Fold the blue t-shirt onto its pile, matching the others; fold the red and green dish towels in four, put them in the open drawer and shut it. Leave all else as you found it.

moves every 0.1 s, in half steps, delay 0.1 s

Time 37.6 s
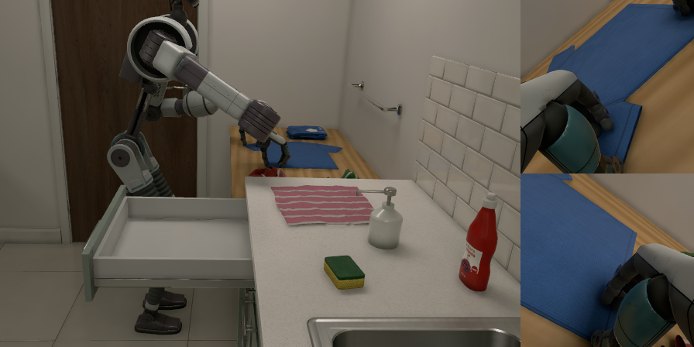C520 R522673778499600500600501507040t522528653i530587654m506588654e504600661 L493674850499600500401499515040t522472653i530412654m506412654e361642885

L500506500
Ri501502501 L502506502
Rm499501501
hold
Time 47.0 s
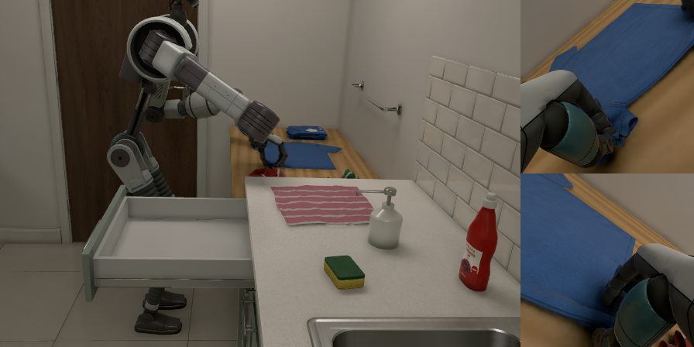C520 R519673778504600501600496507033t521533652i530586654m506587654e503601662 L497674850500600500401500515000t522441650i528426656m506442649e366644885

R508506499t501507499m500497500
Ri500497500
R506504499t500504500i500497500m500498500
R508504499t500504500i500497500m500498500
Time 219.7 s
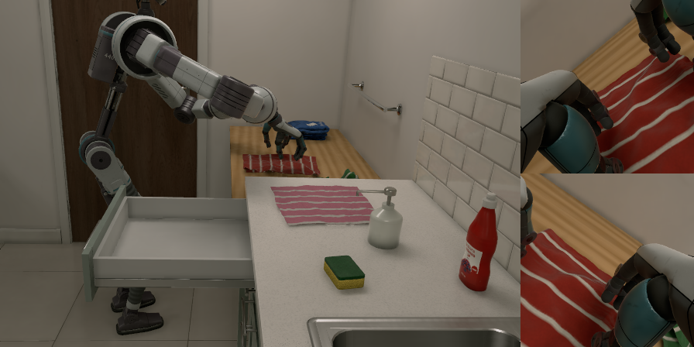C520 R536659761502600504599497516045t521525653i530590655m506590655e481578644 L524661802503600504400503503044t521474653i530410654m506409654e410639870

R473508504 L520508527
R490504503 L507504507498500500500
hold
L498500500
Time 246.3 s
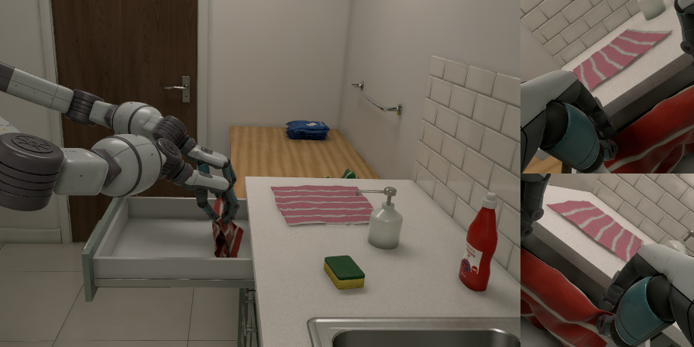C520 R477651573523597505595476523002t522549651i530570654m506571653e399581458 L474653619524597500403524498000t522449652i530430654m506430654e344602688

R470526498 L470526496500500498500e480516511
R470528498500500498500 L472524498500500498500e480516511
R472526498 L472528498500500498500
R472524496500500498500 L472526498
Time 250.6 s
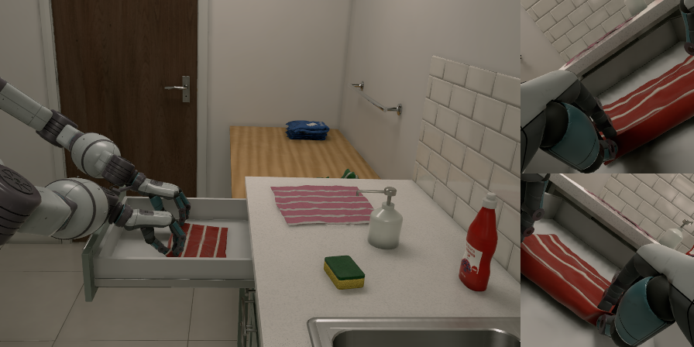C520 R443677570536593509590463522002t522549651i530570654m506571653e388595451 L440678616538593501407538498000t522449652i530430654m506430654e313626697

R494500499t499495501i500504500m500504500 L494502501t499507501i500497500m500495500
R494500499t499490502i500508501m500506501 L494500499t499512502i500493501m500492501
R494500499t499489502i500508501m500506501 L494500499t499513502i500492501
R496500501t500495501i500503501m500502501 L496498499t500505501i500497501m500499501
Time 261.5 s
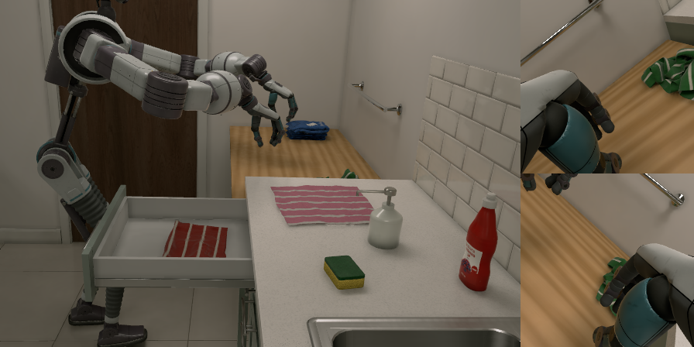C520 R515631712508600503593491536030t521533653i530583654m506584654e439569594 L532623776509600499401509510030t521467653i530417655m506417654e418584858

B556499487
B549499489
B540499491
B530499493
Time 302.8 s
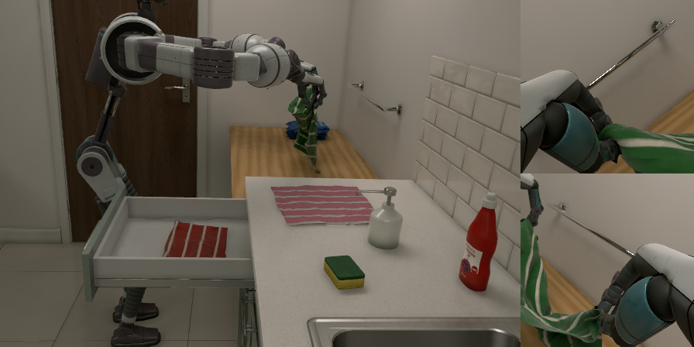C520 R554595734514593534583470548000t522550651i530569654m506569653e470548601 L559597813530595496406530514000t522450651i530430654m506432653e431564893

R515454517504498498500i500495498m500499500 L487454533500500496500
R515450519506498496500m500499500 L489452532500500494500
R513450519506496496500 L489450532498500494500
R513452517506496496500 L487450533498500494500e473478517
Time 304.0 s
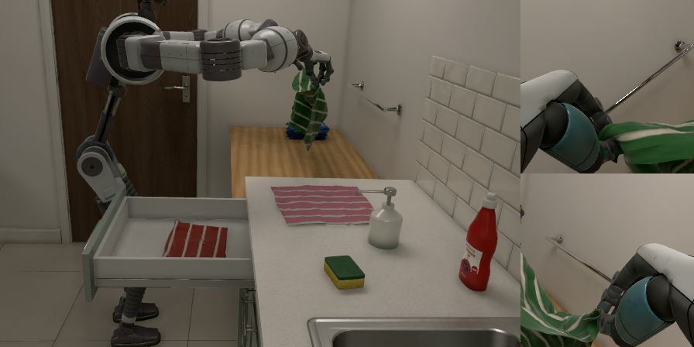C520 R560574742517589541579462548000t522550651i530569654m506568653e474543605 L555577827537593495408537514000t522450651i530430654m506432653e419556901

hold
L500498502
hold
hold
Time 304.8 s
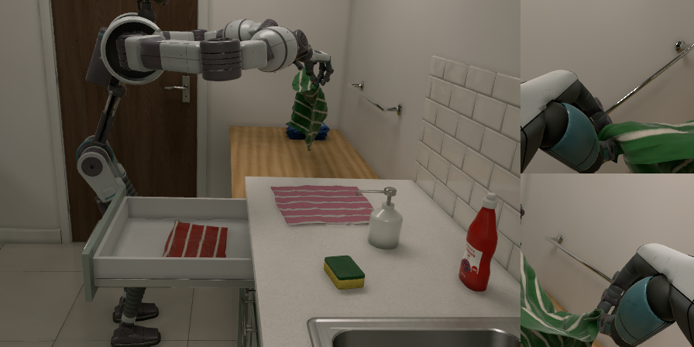C520 R559574742517589541579462548000t522550651i530569654m506568653e474543605 L555577827537593495408537514000t522450651i530430654m506432653e419556901

hold
hold
hold
hold
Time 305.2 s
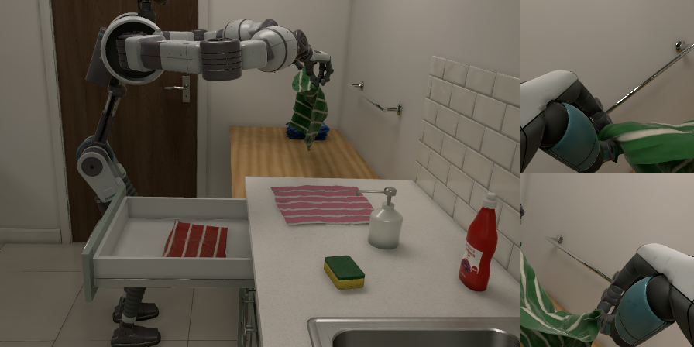C520 R559574742517589541579462548000t522550651i530569654m506568653e474543605 L555577827537593495408537514000t522450651i530430654m506432653e419556901

hold
hold
hold
hold
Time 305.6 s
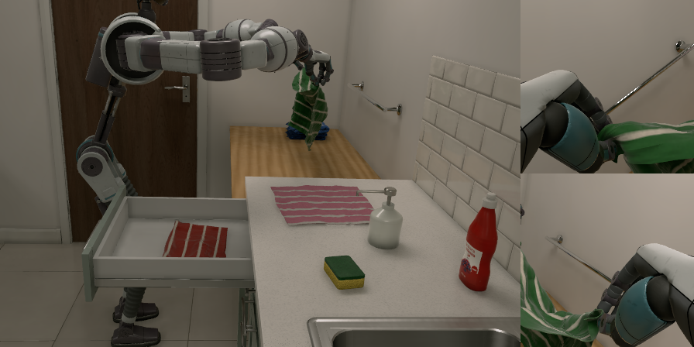C520 R559574742517589541579462548000t522550651i530569654m506568653e474543605 L555577827537593495408537514000t522450651i530430654m506432653e419556901

hold
hold
hold
hold
hold
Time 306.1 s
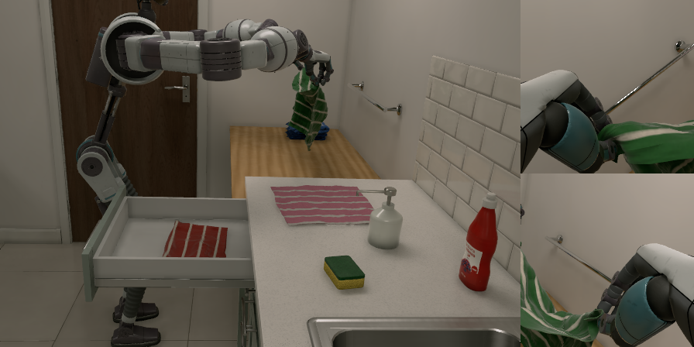C520 R559574742517589541579462548000t522550651i530569654m506568653e474543605 L555577827537593495408537514000t522450651i530430654m506432653e419556901

hold
R512504502500502502500 L508504510500498500500
R522510501502504504500 L517510521500496502500
R528514503502504506500 L523514527500496504500
R530514503504504506500 L523512527500496504500
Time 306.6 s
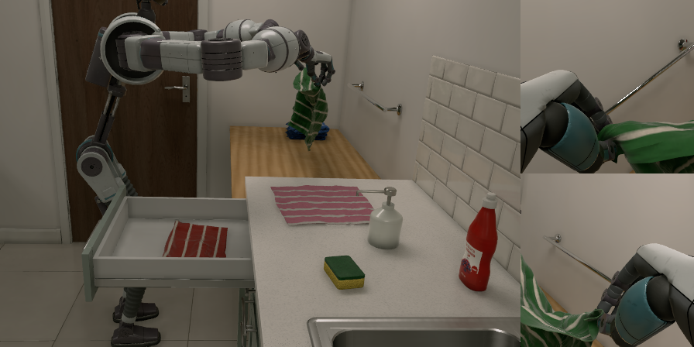C520 R562575742517589542580463547000t522550651i530569654m506568653e476544606 L556577829536593495408537512000t522450651i530430654m506432653e419556901

R528512503504504504500 L521510525500496502500
R528510501502504504500e513498514 L521510525500494502500
R526510501502504504500e513496514 L519510525500494502500
R528510501504506504500e510498512 L521510525500494502500
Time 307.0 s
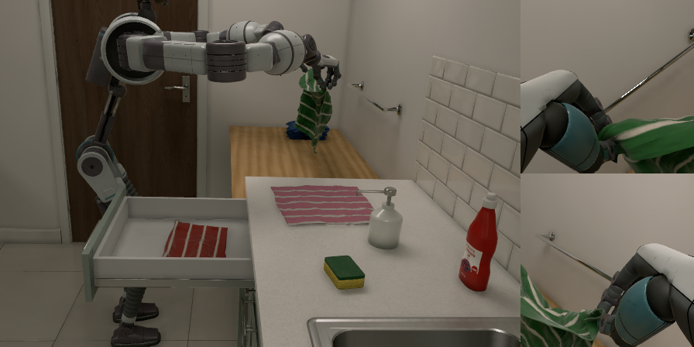C520 R568578743514589543583466544000t522550651i530569654m506568653e478544609 L561580835534594496407534509000t522450651i530430654m506432653e421556900

R526514503504506504500 L521514525502496504500
R528510503502504504500 L523510525502496502500
R528512501502504506500 L521512525500494502500
R526510501502504504500 L519512523500496502500
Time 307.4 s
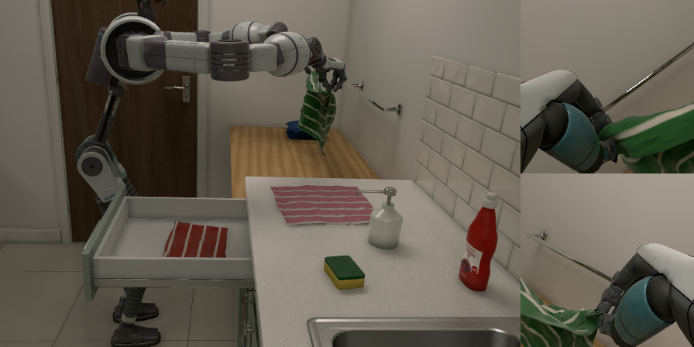C520 R573580743513589545586468540000t522550651i530569654m506568653e481544612 L565582840532595498406532506000t522450651i530430654m506432653e423557898

R516506501502504502500 L513506516500498502500
hold
hold
hold
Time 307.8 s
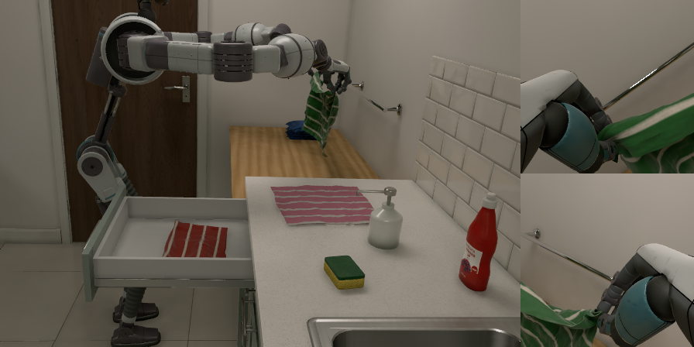C520 R577582744511588546587469538000t522550651i530569654m506568653e482545614 L568584844531595498405531504000t522450651i530430654m506432653e425557898

hold
hold
hold
hold
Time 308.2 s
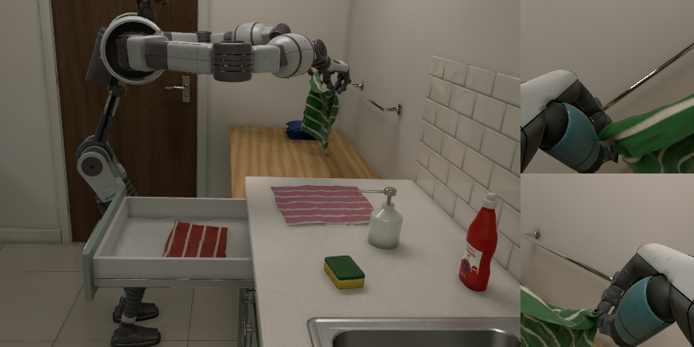C520 R577582743512588546587469538000t522550651i530569654m506568653e482545614 L568584844531595499405531504000t522450651i530430654m506432653e425557898

hold
hold
hold
hold
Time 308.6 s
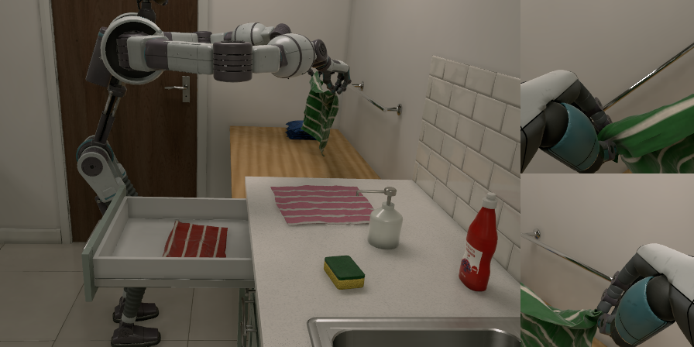C520 R577582744512588546587469538000t522550651i530569654m506568653e482545614 L568584844531595499405531504000t522450651i530430654m506432653e425557898

hold
hold
hold
hold
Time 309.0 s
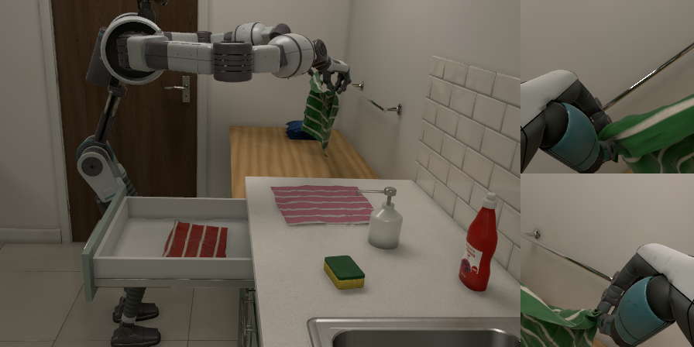C520 R577582744512588546587469538000t522550651i530569654m506568653e482545614 L568584844531595499405531504000t522450651i530430654m506432653e425557898

hold
hold
hold
hold
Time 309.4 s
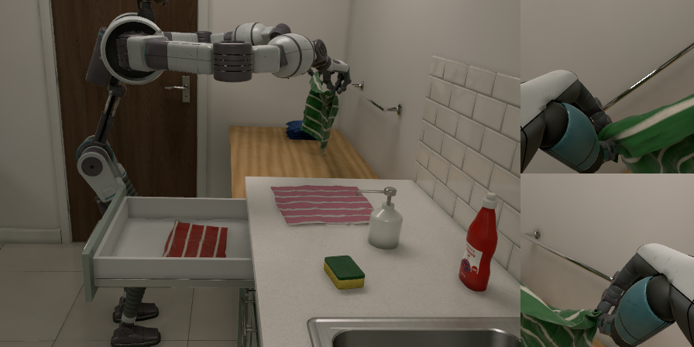C520 R577582744512588546587469538000t522550651i530569654m506568653e482545614 L568584844531595499405531504000t522450651i530430654m506432653e425557898

hold
hold
hold
hold
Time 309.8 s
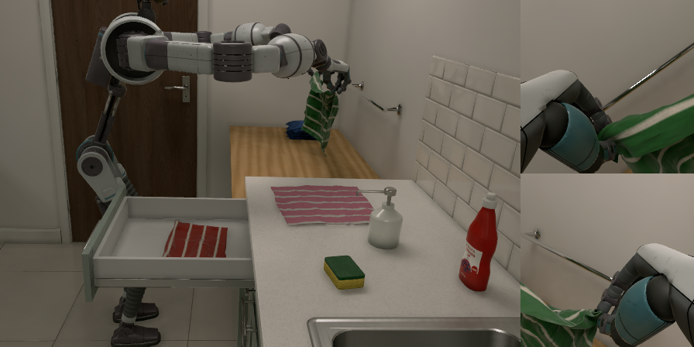C520 R577582744512588546587469538000t522550651i530569654m506568653e482545614 L568584844531595499405531504000t522450651i530430654m506432653e425557898

hold
hold
hold
hold
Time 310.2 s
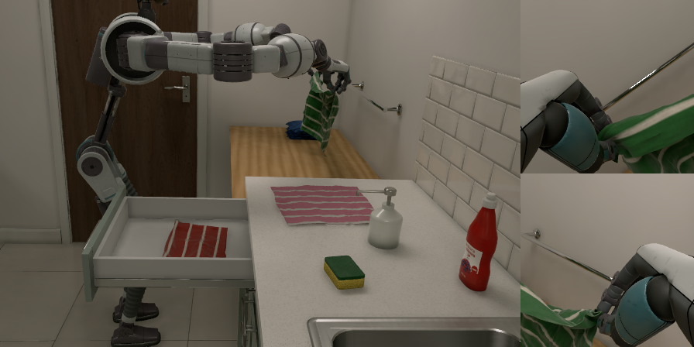C520 R577582744512588546587469538000t522550651i530569654m506568653e482545614 L568584844531595499405531504000t522450651i530430654m506432653e425557898

hold
hold
hold
hold
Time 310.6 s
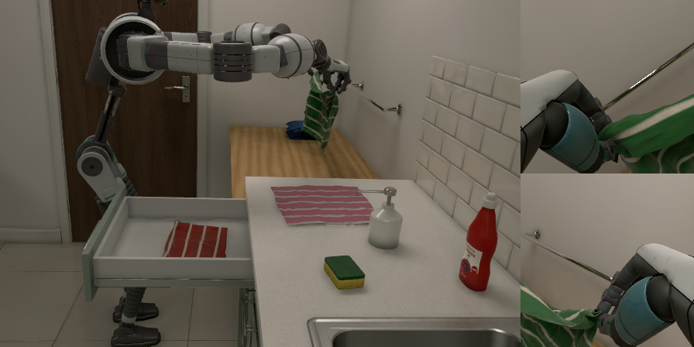C520 R577582744512588546587469538000t522550651i530569654m506568653e482545614 L568584844531595499405531504000t522450651i530430654m506432653e425557898

hold
hold
hold
hold
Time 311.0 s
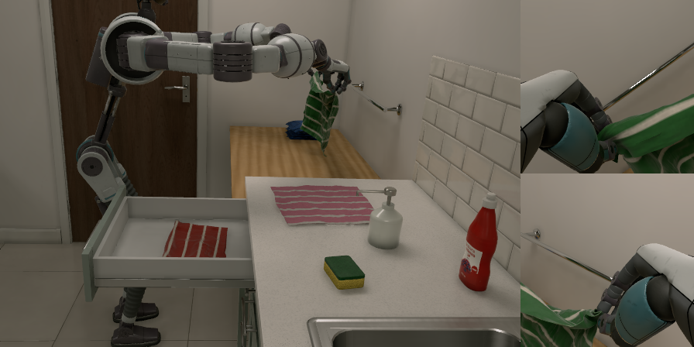C520 R577582744512588546587469538000t522550651i530569654m506568653e482545614 L568584844531595499405531504000t522450651i530430654m506432653e425557898

hold
hold
hold
hold
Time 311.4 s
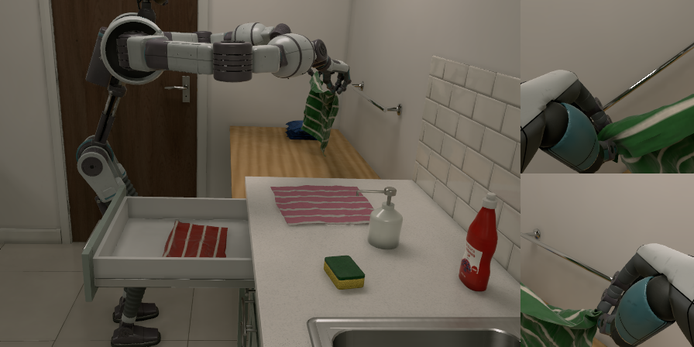C520 R577582744512588546587469538000t522550651i530569654m506568653e482545614 L568584844531595499405531504000t522450651i530430654m506432653e425557898

hold
hold
hold
hold
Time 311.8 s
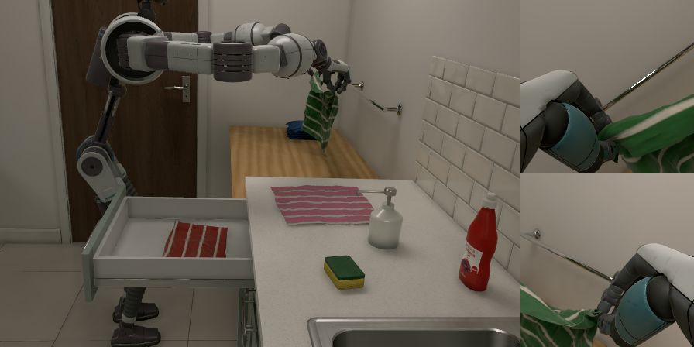C520 R577582744512588546587469538000t522550651i530569654m506568653e482545614 L568584844531595499405531504000t522450651i530430654m506432653e425557898

hold
hold
hold
hold
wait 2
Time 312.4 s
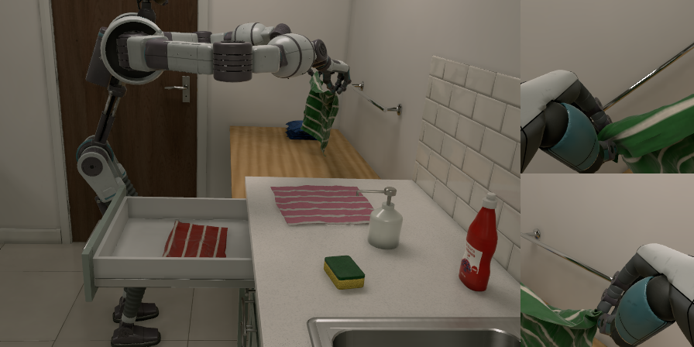C520 R577582744512588546587469538000t522550651i530569654m506568653e482545614 L568584844531595499405531504000t522450651i530430654m506432653e425557898

hold
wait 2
R494514498 L496514502500498500500
R490530498 L492528504e492506504
R490538496 L492536504500496500500e488510506
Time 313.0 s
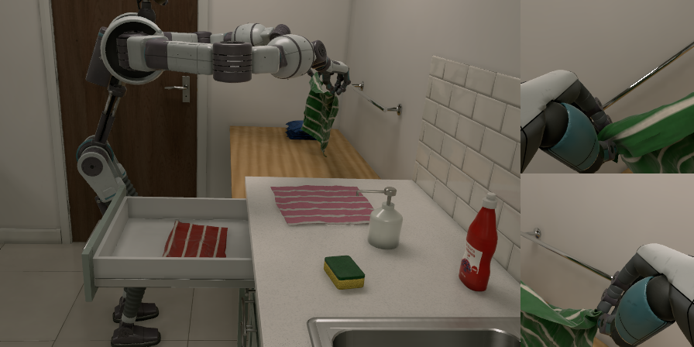C520 R576584743512588546587469538000t522550651i530569654m506568653e482546613 L567586844531595499405531504000t522450651i530430654m506432653e425557898

R490536496 L492530504
R490536496 L490534502500498500500
R486536499 L488536502500496500500
R478534499 L480536503
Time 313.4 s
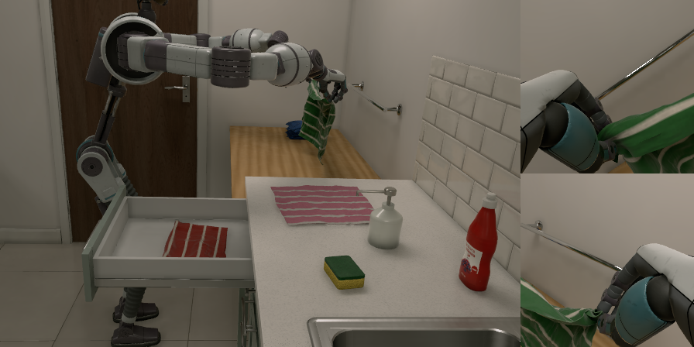C520 R574592743512588546587469537000t522550651i530569654m506568653e481549612 L565593844531595499405531502000t522450651i530430654m506432653e422560899

R470536499 L472534501
R466534499e487510486 L466534499
R464536497 L464534499
R464534497 L464536499
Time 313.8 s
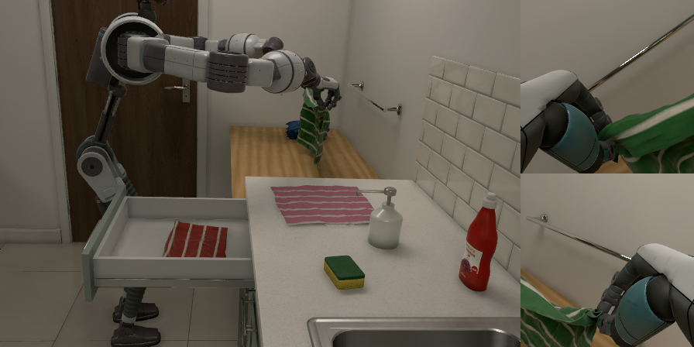C520 R568599743512588546587469537000t522550651i530569654m506568653e479552610 L559601845531595500405531501000t522450651i530430654m506432653e418564901

R464536499500498502500 L464536499
R464536501 L466534499e470504511
R466534499 L466534499
R464534499 L466532499
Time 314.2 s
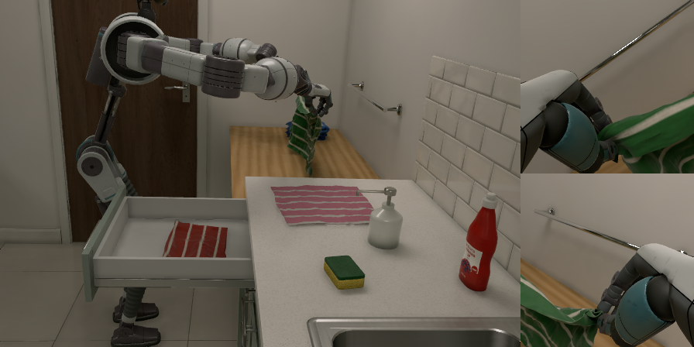C520 R560607742511588546587469538000t522550651i530569654m506568653e476556607 L552608845531595500405531501000t522450651i530430654m506432653e411566903

R464536499 L464536497
R464532499 L466532499
R466532497 L466532501
R466534499 L466534497
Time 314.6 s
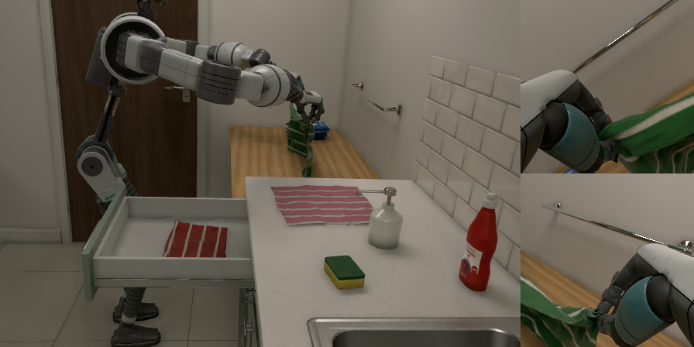C520 R553613742511588546587469538000t522550651i530569654m506568653e473560605 L544615844531595500405531501000t522450651i530430654m506432653e405569905

R464534499 L466534499
R464534499 L466534499
R464534499e490512492 L464534499
R464534499e492510494 L464534499
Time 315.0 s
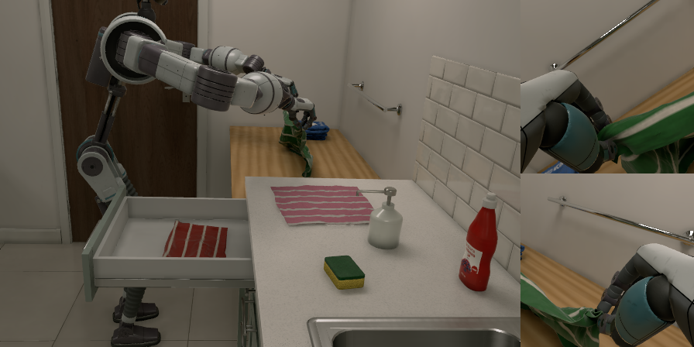C520 R545621742511588546587469538000t522550651i530569654m506568653e470564602 L537622844531595500405531501000t522450651i530430654m506432653e399571907

R464534499 L464534499e474502507
R464534499 L464534499500500502500
R464534499 L464532499
R460536500 L462536498
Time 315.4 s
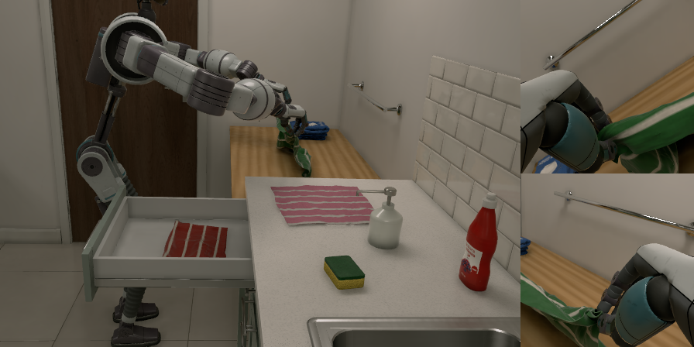C520 R538628742511588546587469538000t522550651i530569654m506568653e468567601 L529629844531595500405531501000t522450651i530430654m506432653e393573909

R460536498498500502500 L462536500
R460536500 L462534500
R462536500 L460536500500500502500
R462534500 L462536500
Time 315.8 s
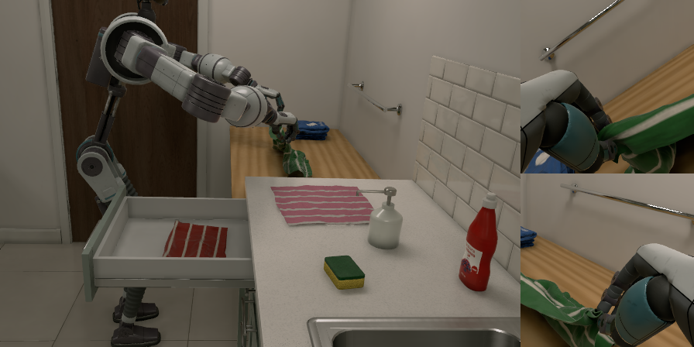C520 R529636742511588545588470538000t522550651i530569654m506568653e465571600 L521637844531595500405531501000t522450651i530430654m506432653e386575909

R460534500 L462534498
R460536498 L462536500
R460536498500500502500 L462536500500500502500
R462536500e492512498 L462536500
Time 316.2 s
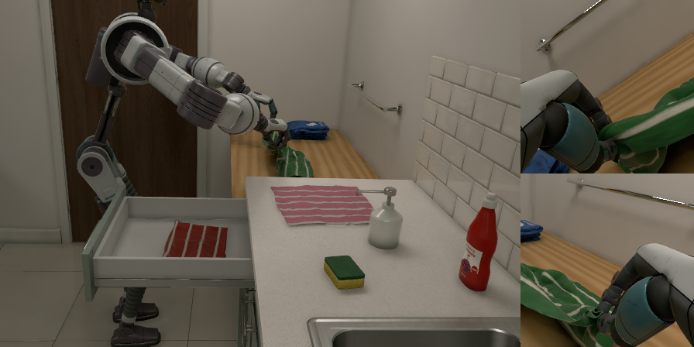C520 R521643741511588546588470538000t522550651i530569654m506568653e462575598 L513645844530595500405530501000t522450651i530430654m506432653e380576910

R462536500 L462536500
R462532500 L462532500
R460532498498500502500 L462530498498500502500
R462528498 L462526498
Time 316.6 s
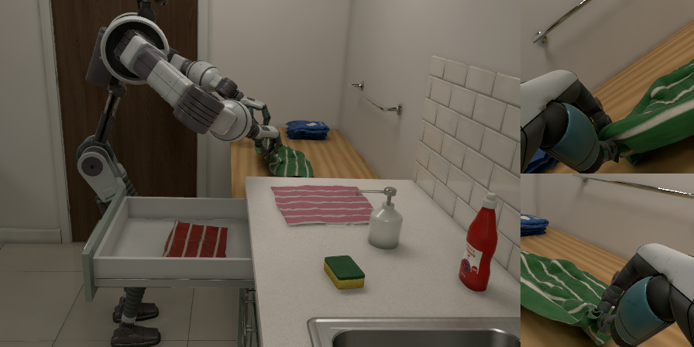C520 R513650741510588546588470538000t522550651i530569654m506568653e460579598 L504652843529596500404529501000t522450651i530430654m506432653e374577910

R462528500 L462528500500500502500e480494503
R462528500500498502500 L462528500
R462528500 L464526499
R462528500498500502500 L462528500500500502500
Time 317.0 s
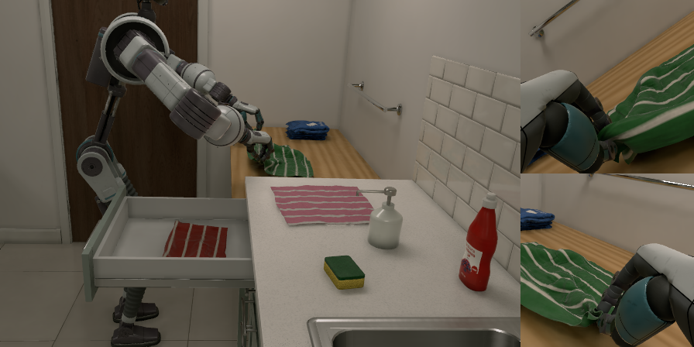C520 R505656741509589545588472538000t522550651i530569654m506568653e458582597 L496657843528596500404528501000t522450651i530430654m506432653e370577911

R464526499e496510500 L464528499
R478514499 L478516499
R492506500
hold
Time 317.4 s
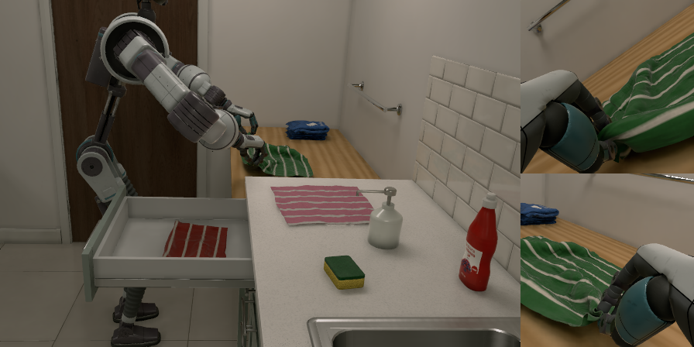C520 R499660741509589545588472538000t522550651i530569654m506568653e456584597 L490662843528596500404528501000t522450651i530430654m506432653e365577911

hold
hold
hold
hold
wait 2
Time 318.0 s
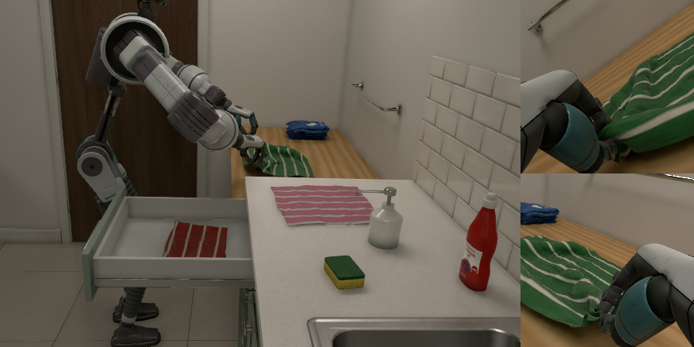C520 R499660741508589544588473538000t522550651i530569654m506568653e456584597 L490662843528596500404528501000t522450651i530430654m506432653e365577911

R492506500506502504500 L494506504500500502500
R484510501510504508500 L486510507500498504500
R480514499512506510500 L482514509500498504500
R482512499512506510500 L482512509500498504500
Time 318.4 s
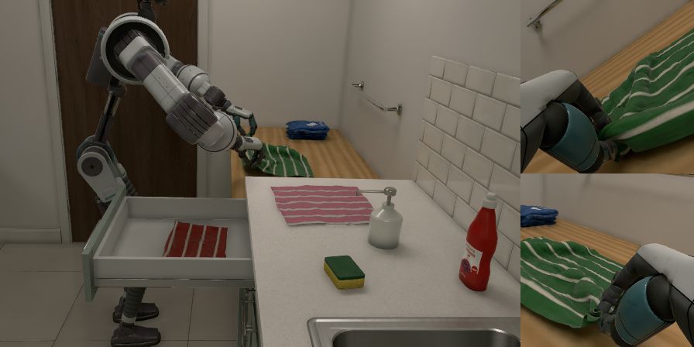C520 R496662741506587549590474535000t522550651i530569654m506568653e455585597 L488663844526597500403526500000t522450651i530430654m506432653e365576911

R482514499512506510500 L482514509500498506500
R482514501512506510500 L484512509500498506500
R482516501512506508500 L484512509500498506500
R482514501512506508500 L484512509500498504500
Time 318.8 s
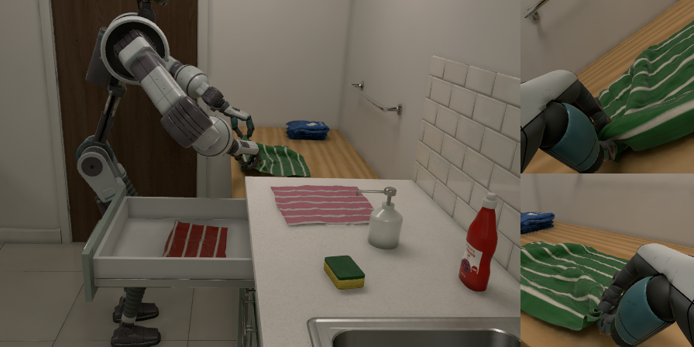C520 R492664741502583556593477529000t522550651i530569654m506568653e452588595 L485666846522597501403522499000t522450651i530430654m506432653e363575911

R488510500 L490508504500498502500
hold
R500500500
hold
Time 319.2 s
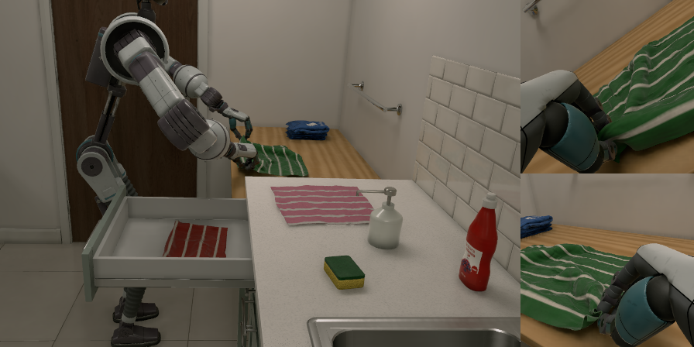C520 R490666742502580560594479526000t522550651i530569654m506568653e450590595 L483667846521598501402521498000t522450651i530430654m506432653e362575911

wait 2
Rt501505499
Rt500499500i500500499m500503501 Lt501500500i500501499m500497500
Rt500490502i500508501m500510502 Lt500510502i500493501m500490501
Rt499483502i500513501m500514502 Lt500517502i500487501m500486501
Ri500513501m500512501 Lm500488501
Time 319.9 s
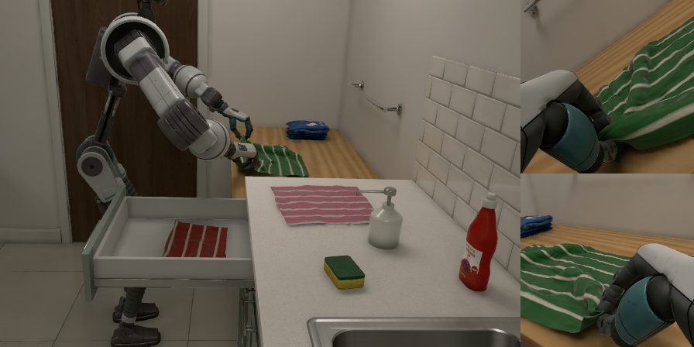C520 R490666742501580560594479526002t522548651i530570653m506571654e450590595 L483667846521598501402521498003t522451652i530429653m506428653e362575911

Rt500491501
hold
Li500499500
Lt500501500
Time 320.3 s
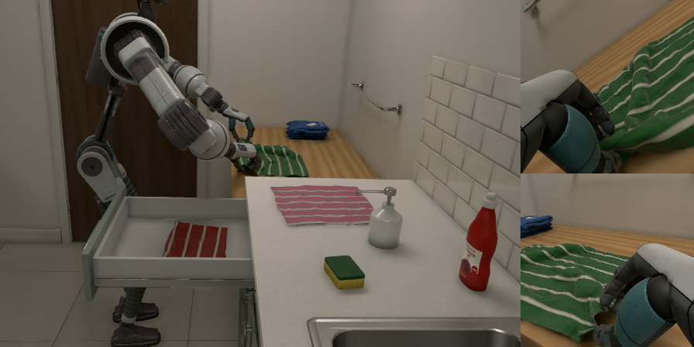C520 R490666742502580560594479526030t521533653i530583654m506583655e450590595 L483667846521598501402521498029t522466653i530417655m506416654e362575911

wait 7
R500498500 L500498500
R502488494 L500488500
R506476490 L500476500
R505470486 L500470500
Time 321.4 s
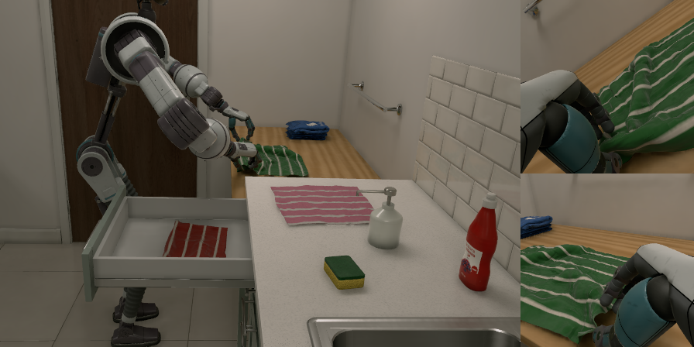C520 R491664741502580560594479526030t521533653i530583654m506583655e449589594 L483666846521598501402521498030t522467653i530417655m506416654e362575912

R508470488 L498470500
R518464493492504500500e516470499 L500462502500502502500
R528458501482506501500 L500454506498502506500
R532452505476506501500 L502450508498502508500
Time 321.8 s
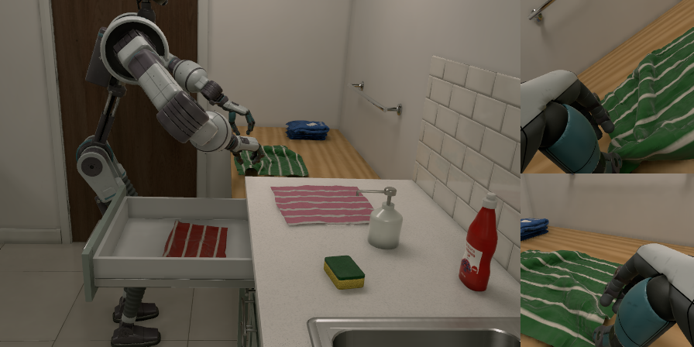C520 R493657738503582557595480525030t521533653i530583654m506583655e450583592 L483658847520598501402520498030t522467653i530417655m506416654e360571912

R532454505474506501500 L500450508500504506500
R532454503474508501500 L500448508500504506500
R528458503476508501500 L500452508500504506500
R518472503486504501500 L500470504
